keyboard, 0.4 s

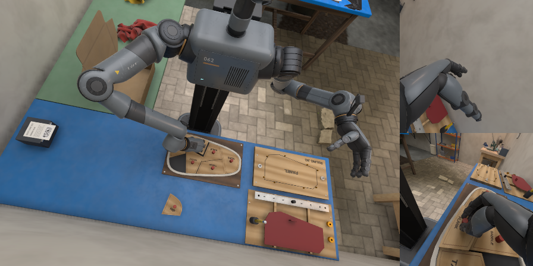R 106 937 328, 8 92 38, 98 0 -20, 9, tips 17 33 123, 25 60 124, 6 58 124, -13 41 60. L 543 531 145, -65 11 -75, -76 -2 66, 96, tips 17 13 122, 29 -106 123, 6 -107 125, -18 -107 121. Base. Camera 992, 12 92 37, 99 -13 0

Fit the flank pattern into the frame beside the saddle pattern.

R> d4 f6 s3 e1 l2 x9
